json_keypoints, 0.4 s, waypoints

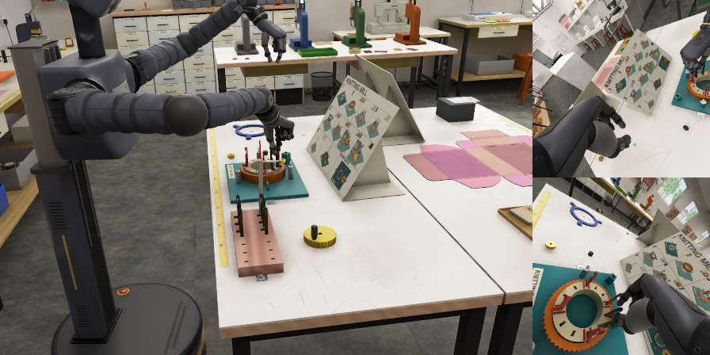R 557 36 106, 4 6 -100, 42 90 7, 3, tips 15 34 124, 16 60 125, 7 43 68, -10 40 61, -21 39 56. L 546 376 317, 0 0 -100, -91 42 0, 5, tips 16 -32 124, 16 -61 125, 6 -44 74, -9 -40 65, -21 -39 59. Base. Camera 597 -1322 629, -5 91 -41, 100 4 -3
{"right": {"points": [551.7, 29.1, 225.7, 551.7, 25.8, 105.2, 561.4, 46.6, 106.8], "thumb": [14.5, 33.6, 124.2], "index": [15.6, 60.2, 125.0], "middle": [6.7, 43.2, 68.3], "ring": [-9.6, 40.2, 61.5], "little": [-21.2, 39.0, 55.8]}, "left": {"points": [545.6, 375.8, 437.3, 534.4, 380.9, 317.3, 557.4, 370.3, 317.4], "thumb": [15.6, -32.0, 124.0], "index": [15.8, -61.0, 125.4], "middle": [5.8, -43.6, 74.2], "ring": [-9.4, -39.8, 65.4], "little": [-21.4, -38.7, 59.3]}, "base": [0.0, 0.0, 0.000]}

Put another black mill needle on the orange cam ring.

{"right": {"points": [550.4, 26.2, 249.5, 550.3, 22.5, 129.0, 560.3, 44.0, 130.7], "thumb": [14.7, 33.4, 124.4], "index": [15.3, 60.6, 125.0], "middle": [6.8, 42.5, 73.0], "ring": [-9.6, 40.2, 64.0], "little": [-21.2, 39.0, 59.5]}, "left": {"points": [545.7, 375.4, 437.3, 534.7, 380.5, 317.3, 557.3, 370.1, 317.4], "thumb": [15.5, -31.9, 124.0], "index": [15.6, -61.1, 124.8], "middle": [5.7, -43.7, 74.3], "ring": [-9.4, -39.8, 65.5], "little": [-20.9, -38.7, 59.1]}}
